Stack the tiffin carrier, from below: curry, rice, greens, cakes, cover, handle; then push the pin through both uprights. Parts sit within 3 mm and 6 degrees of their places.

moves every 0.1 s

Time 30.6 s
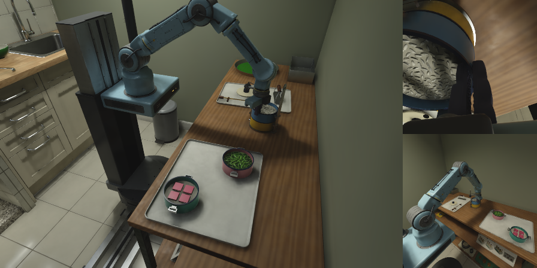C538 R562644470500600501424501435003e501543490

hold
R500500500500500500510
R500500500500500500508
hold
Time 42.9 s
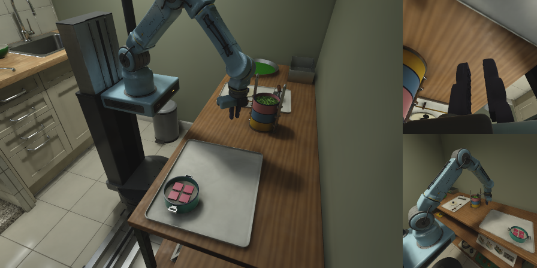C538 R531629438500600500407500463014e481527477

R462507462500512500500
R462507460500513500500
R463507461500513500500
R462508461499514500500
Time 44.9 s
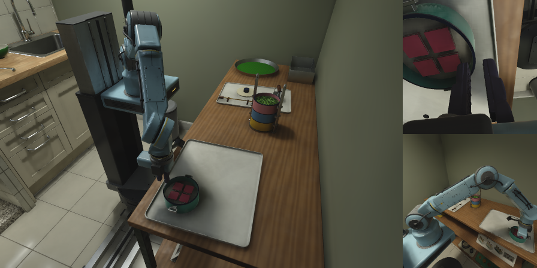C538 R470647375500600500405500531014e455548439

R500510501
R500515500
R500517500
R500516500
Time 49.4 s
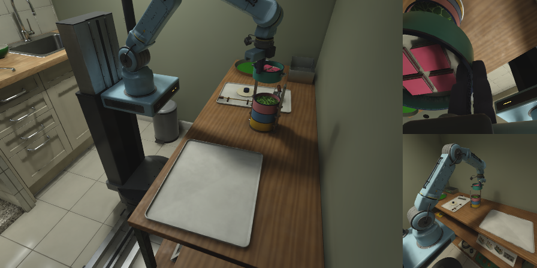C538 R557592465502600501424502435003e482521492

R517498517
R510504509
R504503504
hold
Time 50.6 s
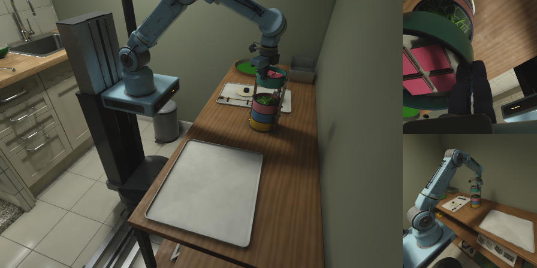C538 R562602470501600501424501435003e488526493

R499506500
hold
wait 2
R500500500
R501503500500499500500
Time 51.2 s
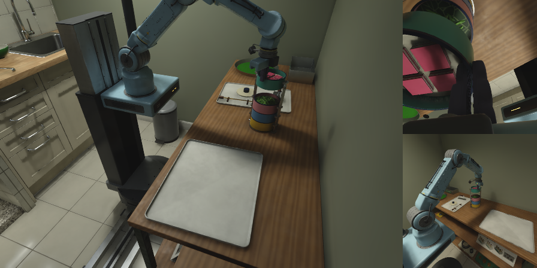C538 R562603470501600501424501435003e488526493

R500506500
R500508501
R500511500
R500515500
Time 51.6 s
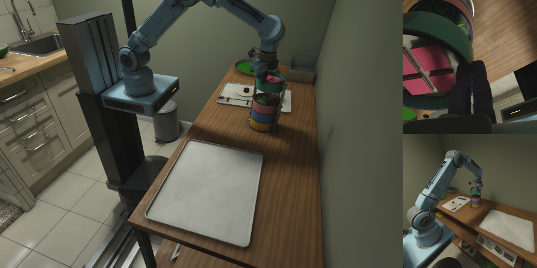C538 R562607470500600501425501434003e490527493

R500521500
R500525500
R500521500
R500513500
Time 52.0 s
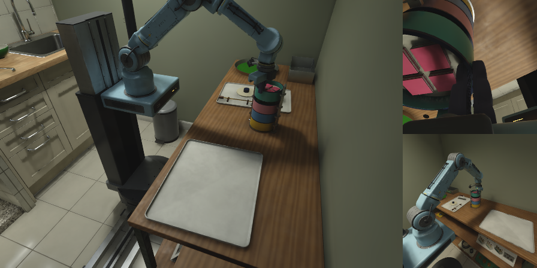C538 R562617470500600501425501434003e492531492

R499510500
R500508500
R500504500
hold
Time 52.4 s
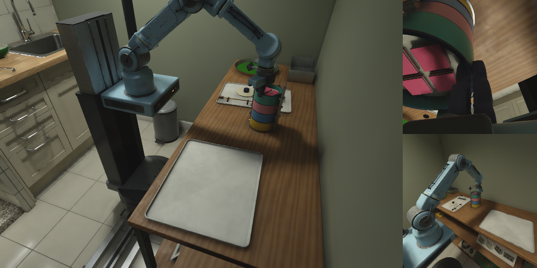C538 R562621470501600501425501434003e493532491

hold
hold
R500500500500500500510
R500500500500500500508
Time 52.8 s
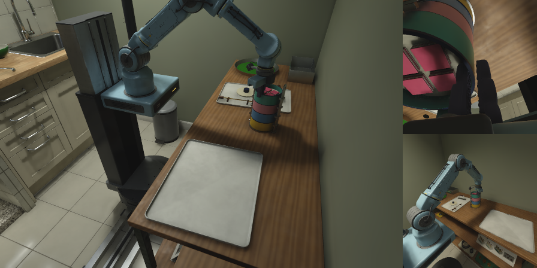C538 R562621470501600501425501434013e493532491

hold
hold
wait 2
R501492501
R501482502
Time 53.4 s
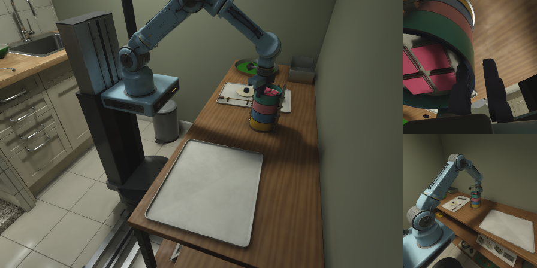C538 R562620470501600501425501434014e493532491

R501469506
R501461511500500500538
R502462524
R503468538
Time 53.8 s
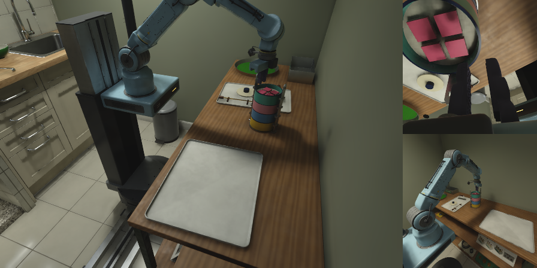C538 R563605475501600501425501434021e489525496

R504479547e495489521
R504488552e497492522
R504497553500501501500e501495523
R504502553e503498524
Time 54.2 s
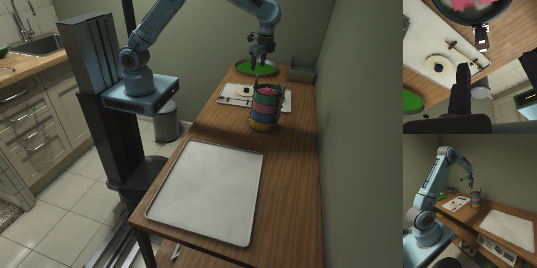C538 R564598497500600500424501435052e488521506

R504508553
R504512553
R504515551
R504518549
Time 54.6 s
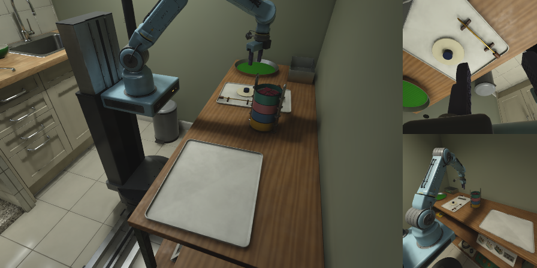C538 R566602518500600500424500435052e490523517

R504521547
R503525547
R503529545500501500500
R503532543
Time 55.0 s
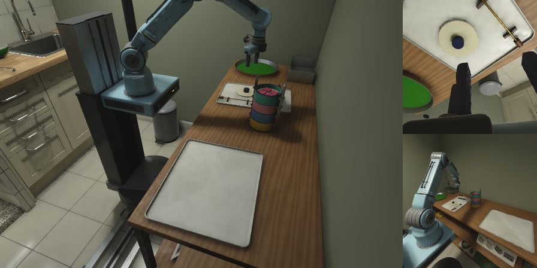C538 R568614541500600500424500435052e495528528

R503535540
R503538537
R503542532
R502545526
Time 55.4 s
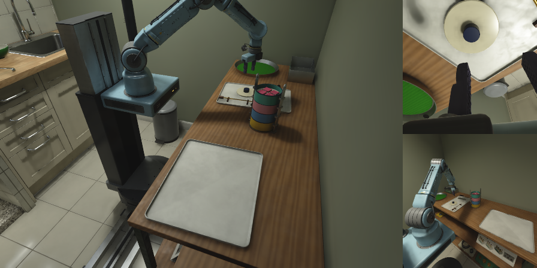C538 R569631557500600500424500435052e502538537

R501546519
R501543512
R500533506
R500523503
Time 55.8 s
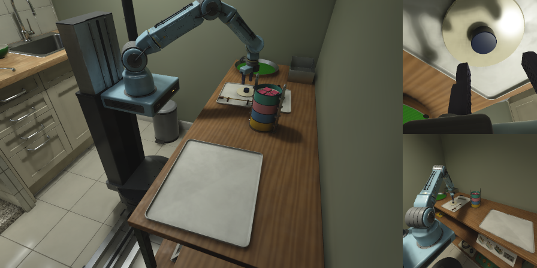C538 R569649564500600500424500435052e508549542

R500510501
R500503500e502502497
hold
hold
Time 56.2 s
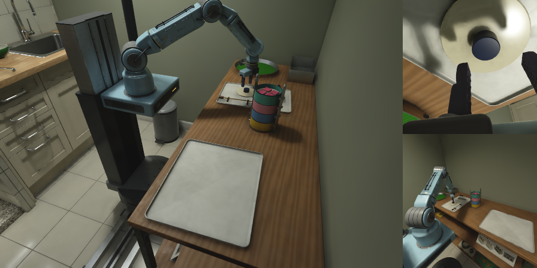C538 R569652564500600500424500435052e509551542

R500505500
R500511500
R500517500
R500519500
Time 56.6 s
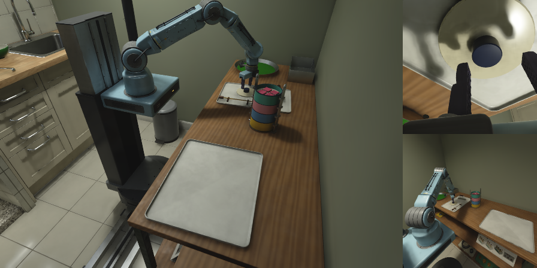C538 R570655564500600500424500435052e510554542

R500517500
R500513500
R499507499
R498502497
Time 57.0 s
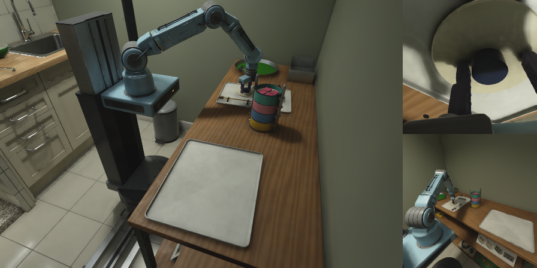C538 R569662564500600500424500435052e512557543

hold
hold
hold
R500499500500500500460
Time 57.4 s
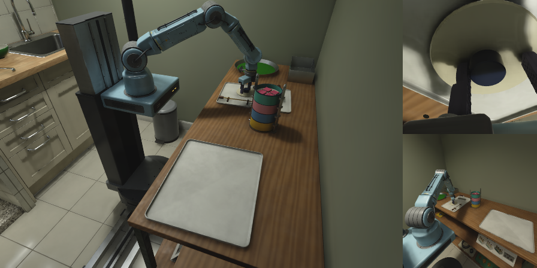C538 R569662563500600500424500435052e512557542

R500499500500500500460
R500500500500500500460
R500500500500500500460
hold
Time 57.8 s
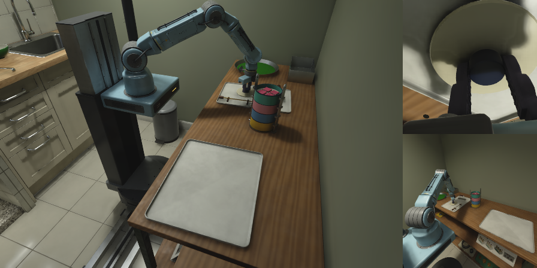C538 R569662563500600500424500435033e512557542

hold
hold
hold
R500493500
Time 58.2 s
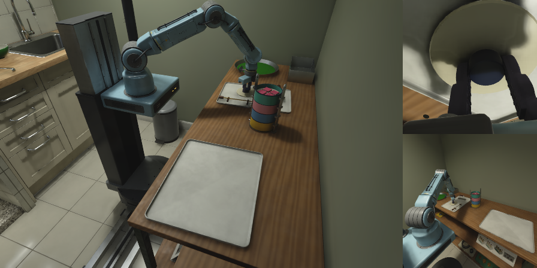C538 R569662563500600500424500435032e512557542

R500483500
R500470498499496500500
R500461495499492500500
R500454491500490500500
